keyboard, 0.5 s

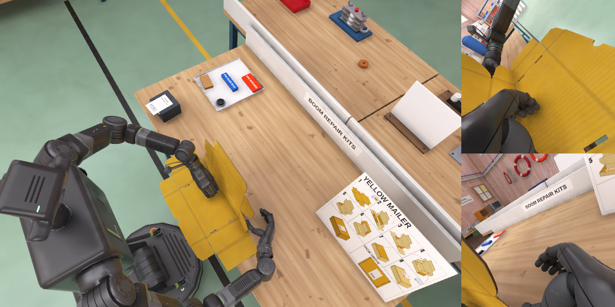R 120 1208 331, -54 37 76, 81 -1 58, 61, tips 15 9 124, 21 85 126, 4 85 125, -12 86 122, -28 88 109. L -100 1243 477, 15 99 7, -52 2 85, 80, tips 15 1 124, 21 -94 126, 4 -93 125, -12 -94 121, -28 -94 107. Base. Camera 2060, 1 89 46, 100 -1 0

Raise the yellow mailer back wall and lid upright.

R> a39 r2 s5 z2 thumb 0 -2 0 L> x15 thumb 0 -2 0
